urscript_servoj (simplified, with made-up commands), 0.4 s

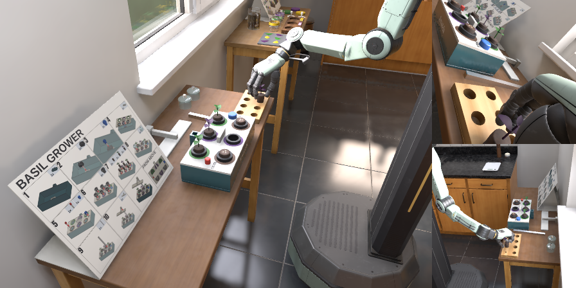R joints 29 2 82 49 -75 -85, 518 -52 59, 14 15 -98, 68 71 21, 43, tips 19 25 149, 31 87 150, 8 87 150, -13 49 79. Torso joints 822. Base. Camera 281 1179 730, 27 -75 -60, -94 -33 -1
servoj([0.5065, 0.0286, 1.4365, 0.8549, -1.3085, -1.4804])
rq_move(160)
set_thumb([0.019, 0.025, 0.149])
set_index([0.031, 0.087, 0.150])
set_middle([0.008, 0.087, 0.150])
set_ring([-0.013, 0.049, 0.079])
set_torso([0.822])
set_base([0.000, 0.000, 0.0000])

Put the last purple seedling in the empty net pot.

servoj([0.5060, 0.0280, 1.4339, 0.8546, -1.3050, -1.4826])
rq_move(183)
set_thumb([0.019, 0.031, 0.149])
set_index([0.031, 0.082, 0.150])
set_middle([0.008, 0.082, 0.150])
set_base([0.000, 0.000, -0.0003])
